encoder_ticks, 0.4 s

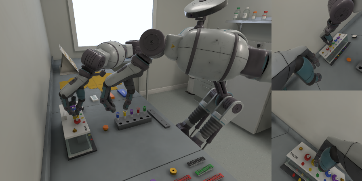R joints 115 -10 -85 52 61 -62 42, 874 345 155, 1 2 -100, 90 43 2, 0, tips 21 51 151, 26 65 151, 9 54 82. L joints 140 83 -103 110 78 -65 30, 679 487 250, 0 1 -100, -100 0 0, 26, tips 22 -35 153, 34 -81 155, 9 -81 155. Torso joints 429. Base. Camera 703 1021 544, -15 -90 -40, -99 16 1
3354,1939,1078,2641,2741,1345,2525,0,21,51,151,26,65,151,9,54,82,3641,2990,876,3305,2932,1310,2394,26,22,-35,153,34,-81,155,9,-81,155,429,0,0,2048

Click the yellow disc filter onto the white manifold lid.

3349,1931,1077,2627,2744,1340,2514,0,24,68,145,28,52,147,9,55,79,3642,2987,877,3298,2935,1310,2390,26,22,-35,153,34,-81,155,9,-81,155,427,0,0,2048
